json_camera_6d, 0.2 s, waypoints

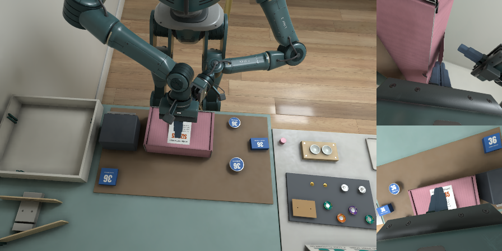R -32 26 846, -6 73 69, -99 -10 3, 0. L -18 -45 941, -55 80 -24, 0 -29 -96, 0. Base. Camera 926, 2 -43 -90
{"right": {"position": [-0.032, 0.026, 0.846], "rotation": [-0.091, 0.680, -0.727, -0.994, -0.105, 0.026], "gripper": 0.000}, "left": {"position": [-0.018, -0.045, 0.941], "rotation": [0.838, 0.523, -0.157, -0.001, -0.286, -0.958], "gripper": 0.000}, "base": [0.000, 0.000, 0.000]}

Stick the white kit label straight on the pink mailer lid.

{"right": {"position": [-0.031, 0.037, 0.869], "rotation": [-0.091, 0.680, -0.727, -0.994, -0.105, 0.026], "gripper": 0.000}, "left": {"position": [-0.018, -0.045, 0.941], "rotation": [0.838, 0.523, -0.157, -0.001, -0.286, -0.958], "gripper": 0.000}, "base": [0.000, 0.000, 0.000]}
